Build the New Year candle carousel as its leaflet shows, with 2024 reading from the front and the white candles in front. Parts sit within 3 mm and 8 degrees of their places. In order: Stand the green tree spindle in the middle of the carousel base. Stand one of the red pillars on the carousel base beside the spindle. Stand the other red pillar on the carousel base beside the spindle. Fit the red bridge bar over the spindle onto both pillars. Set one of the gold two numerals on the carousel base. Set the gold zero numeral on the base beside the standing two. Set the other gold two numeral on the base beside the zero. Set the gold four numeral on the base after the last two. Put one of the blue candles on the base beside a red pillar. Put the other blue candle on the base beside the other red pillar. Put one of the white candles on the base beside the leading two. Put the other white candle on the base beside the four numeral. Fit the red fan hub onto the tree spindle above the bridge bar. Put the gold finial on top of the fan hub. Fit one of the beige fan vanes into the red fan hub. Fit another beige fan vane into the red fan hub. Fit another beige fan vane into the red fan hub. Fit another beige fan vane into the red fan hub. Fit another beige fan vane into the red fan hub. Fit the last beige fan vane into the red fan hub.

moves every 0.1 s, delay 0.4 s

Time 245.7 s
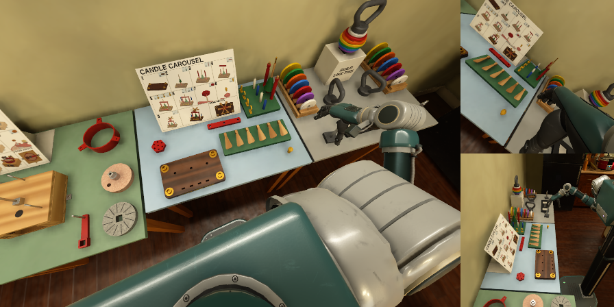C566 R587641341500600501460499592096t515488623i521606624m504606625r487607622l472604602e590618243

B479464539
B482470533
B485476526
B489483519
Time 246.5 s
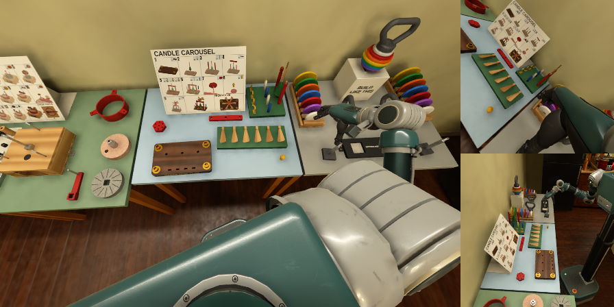C566 R587641341500600501460499592096t515488623i521606624m504606625r487607622l472604602e588618242

hold
hold
hold
R499502499
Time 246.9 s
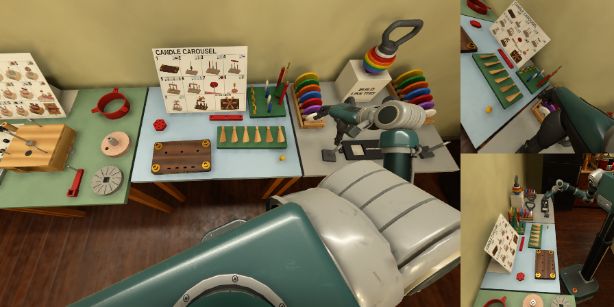C566 R587641341500600501460500592096t515488623i521606624m504606625r487607622l472604602e590618242

R498507499e500507501
R498514499e501515501
R499520500e501521502
R499524500e500522501
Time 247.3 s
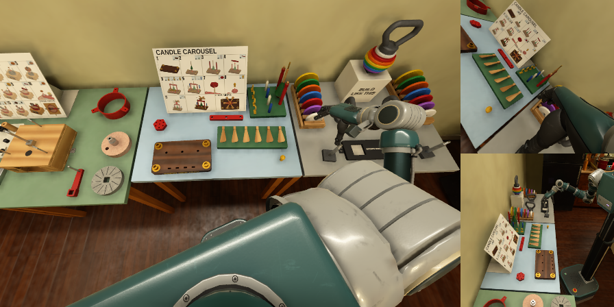C566 R587641341500600501460499592096t515488623i521606624m504606625r487607622l472604602e589618242

R499526500e499522500
R499524499e500521500
R499521499e500521501
R499520499e500521501
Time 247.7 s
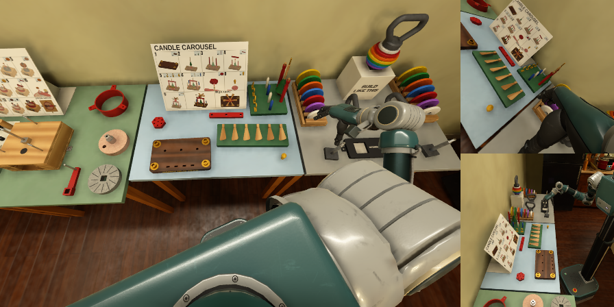C566 R587642341500600501460500592096t515488623i521606624m504606625r487607622l472604602e589619242

R499519500e501521501
R499520500e501521501
R499521500e501521501
R499522499e500521501
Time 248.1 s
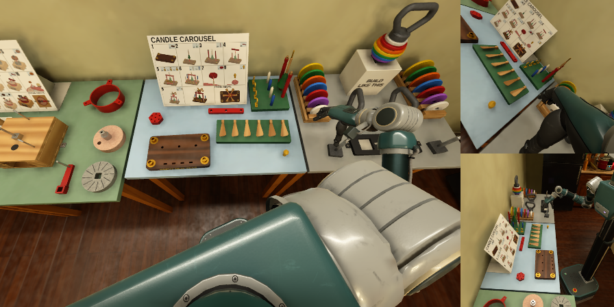C566 R587643341500600501460500592096t515488623i521606624m504606625r487607622l472604602e589618242

R499521499e501521501
R499521499e501522501
R499522500e501522501
R499521500e500522501
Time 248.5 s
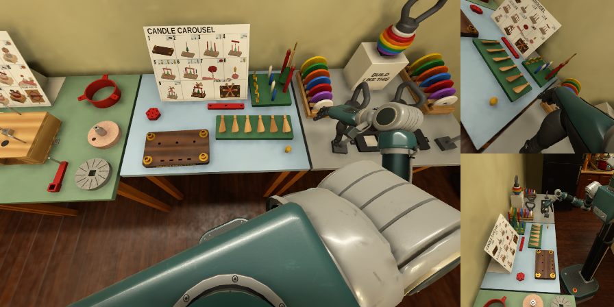C566 R587643341500600501460500592096t515488623i521606624m504606625r487607622l472604602e589619242

R499520500e500521501
R499518500e501520502
R499513500e503518502
R499506500e503511502
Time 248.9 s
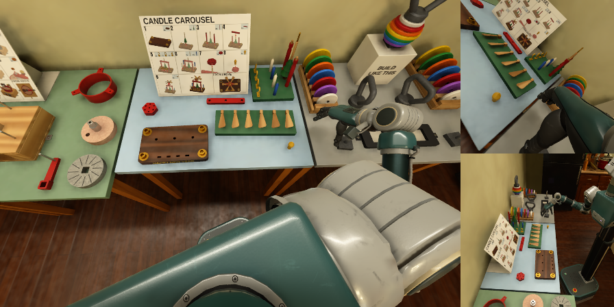C566 R588643341500600501460500592096t515488623i521606624m504606625r487607622l472604602e589619242

R499501499
hold
hold
hold
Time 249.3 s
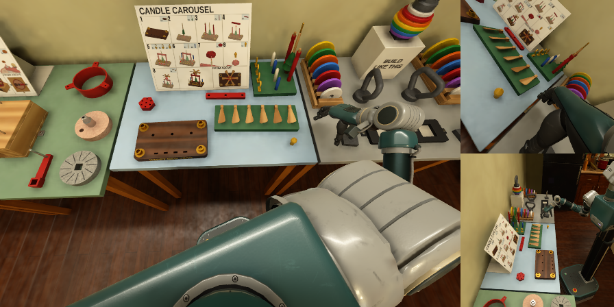C566 R587640341500600501460499592096t515488623i521606624m504606625r487607622l472604602e590618242

R499496500t500501501i500499501m500498500r500498500l500499501
R499491501t500507501i500493501m500493500r500493500l500495503
R498482506t500511501i500488501m500488500r500488500l500492504
R496475512500501500500t500515501i500486501m500488500r500488500l501492504
R494469521500503500500t500513500i500488500m500488500r500488500l501492504
